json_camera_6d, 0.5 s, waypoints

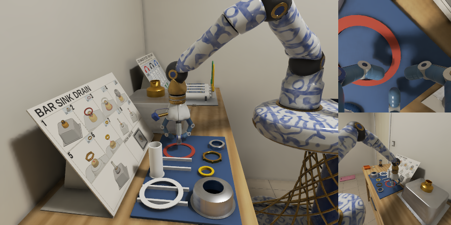R 34 103 801, 3 93 35, -3 -35 94, 32, tips 0 -24 132, 21 12 133, -21 12 133. Base. Camera 1202, -4 -94 -35
{"arm": {"position": [0.034, 0.103, 0.801], "rotation": [-0.999, 0.041, -0.013, -0.027, -0.353, 0.935], "gripper": 0.032, "thumb": [0.000, -0.024, 0.132], "index": [0.021, 0.012, 0.133], "middle": [-0.021, 0.012, 0.133]}, "base": [0.000, 0.000, 0.000]}

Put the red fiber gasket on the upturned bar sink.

{"arm": {"position": [0.034, 0.116, 0.807], "rotation": [-0.999, 0.036, -0.018, -0.029, -0.350, 0.936], "gripper": 0.033, "thumb": [0.000, -0.025, 0.133], "index": [0.021, 0.012, 0.133], "middle": [-0.021, 0.012, 0.133]}, "base": [0.000, -0.001, -0.001]}
